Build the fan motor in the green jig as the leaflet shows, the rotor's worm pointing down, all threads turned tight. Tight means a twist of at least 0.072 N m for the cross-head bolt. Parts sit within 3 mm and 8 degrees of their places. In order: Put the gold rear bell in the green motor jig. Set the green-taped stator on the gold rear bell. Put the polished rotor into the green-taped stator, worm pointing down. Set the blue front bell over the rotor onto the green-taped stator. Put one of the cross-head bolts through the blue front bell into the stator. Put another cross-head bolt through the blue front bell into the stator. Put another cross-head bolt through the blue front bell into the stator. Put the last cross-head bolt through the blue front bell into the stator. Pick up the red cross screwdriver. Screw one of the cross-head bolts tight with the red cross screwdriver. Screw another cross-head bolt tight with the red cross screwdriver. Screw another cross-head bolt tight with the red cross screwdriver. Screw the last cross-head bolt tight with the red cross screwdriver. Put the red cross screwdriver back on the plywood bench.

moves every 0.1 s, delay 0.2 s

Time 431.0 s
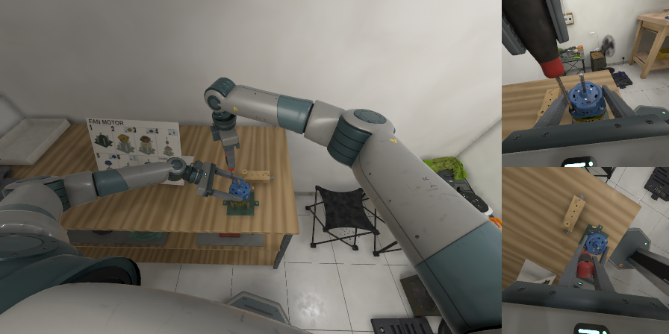C551 R482637359500600500530500405031e556569317 L492670351588547498497500400083e372605303 E516551

R500498498500502500500
R500495498500500500500
R500494499500480500500
R501494499500456500500
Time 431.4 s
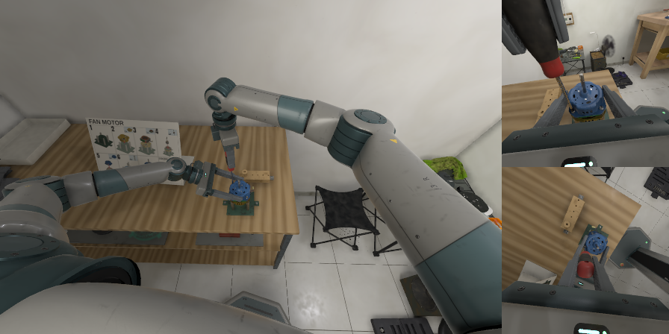C551 R482637359500600500529500404031e556569317 L492670351588547498497500400083e372605303 E516551

R501496499500435501500
R501498499500425500500
R501498499500421500500
R500498499500420500500
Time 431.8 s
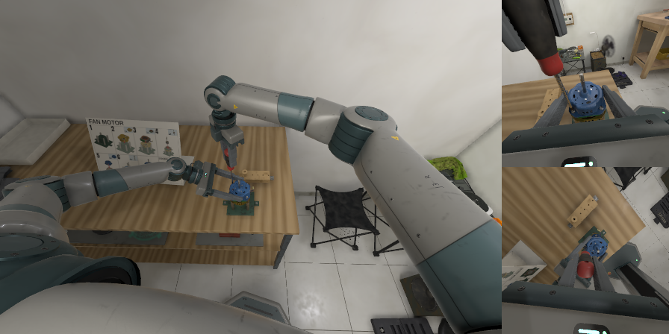C551 R482636359500600500573500432031e556566317 L492670351588547498497500400083e372605303 E516551

R500498499500419500500
R500498499500419500500
R500499499500418500500
R500499498500418500500
